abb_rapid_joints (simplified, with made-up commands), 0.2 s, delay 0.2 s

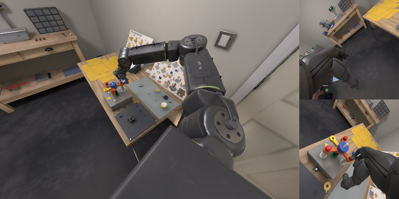R joints 108 59 -117 95 77 -55 41, 574 -325 180, -14 -4 -99, 99 0 -14, 29, tips 13 11 91, 13 68 92, 5 37 62, -9 34 56, -18 33 50. L joints 136 54 -119 118 84 -68 64, 501 202 342, 0 0 -100, -100 0 0, 81, tips 13 10 103, 18 -89 104, 3 -90 105, -11 -90 102, -24 -88 86. Torso joints 734. Base. Head -48 49. Camera 106 -59 594, 44 -49 -75, -74 -67 0
T_ROB_R: MoveAbsJ [107.8,59.2,-117.2,95.1,77.4,-55.4,40.5], v10, fine, tool0;
T_ROB_R: g_MoveTo 29.3;
T_ROB_R: Set_thumb [12.7,10.6,90.8];
T_ROB_R: Set_index [13.0,68.2,91.6];
T_ROB_R: Set_middle [5.3,36.6,62.3];
T_ROB_R: Set_ring [-8.7,33.9,55.6];
T_ROB_R: Set_little [-17.7,33.3,49.7];
T_ROB_L: MoveAbsJ [136.3,54.0,-119.5,118.2,84.2,-68.1,64.0], v10, fine, tool0;
T_ROB_L: g_MoveTo 80.6;
T_ROB_L: Set_thumb [12.6,10.3,103.3];
T_ROB_L: Set_index [17.7,-89.0,104.2];
T_ROB_L: Set_middle [3.3,-89.5,105.2];
T_ROB_L: Set_ring [-10.5,-90.1,102.1];
T_ROB_L: Set_little [-23.7,-87.9,85.7];
Set_torso [734.3];
Set_base [0.0,0.0,0.0];
Set_head [-48.0,48.5];

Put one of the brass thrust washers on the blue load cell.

T_ROB_R: MoveAbsJ [110.1,57.9,-121.4,100.0,69.6,-71.8,74.7], v100, fine, tool0;
T_ROB_R: g_MoveTo 29.1;
T_ROB_R: Set_thumb [12.3,10.7,90.7];
T_ROB_R: Set_index [12.9,67.6,91.7];
T_ROB_R: Set_middle [5.3,36.6,62.4];
T_ROB_R: Set_ring [-8.8,33.8,54.9];
T_ROB_R: Set_little [-17.4,33.3,49.7];
Set_base [-0.1,0.0,0.0];
